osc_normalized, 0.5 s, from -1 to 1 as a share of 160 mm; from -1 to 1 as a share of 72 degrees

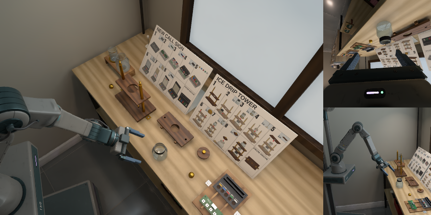R 610 3 156, 71 -35 -61, 45 89 0, 110. Base. Camera 561 -397 1095, 19 50 -84, 93 -37 -1

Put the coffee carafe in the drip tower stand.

[0.138, 0.089, -0.246, -0.006, -0.032, 0.105, -1.00, 0.000, 0.000, 0.000]
